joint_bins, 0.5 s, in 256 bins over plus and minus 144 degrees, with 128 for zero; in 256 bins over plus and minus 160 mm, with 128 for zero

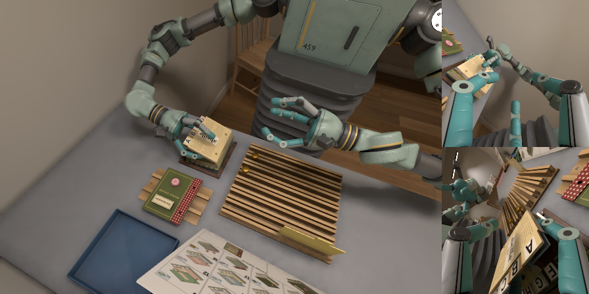R joints 41 58 -53 89 -60 81 -115, 443 -202 77, -6 96 -27, 0 -27 -96, 65, tips 0 -41 147, 35 21 146, -35 21 147. L joints 48 42 -62 128 -85 24 -41, 384 -47 216, 6 -100 -2, 0 -2 100, 65, tips 0 40 147, 35 -20 147, -35 -20 147. Torso joints 318. Base. Camera 770 4 588, -53 -26 -81, -47 88 2

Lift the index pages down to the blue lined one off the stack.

127 129 129 128 129 127 129 113 128 128 128 128 127 128 128 128 128 128 128 128 128 128 128 128 117 128 128 128 128 128 128 128 128 128 128 128 128 128
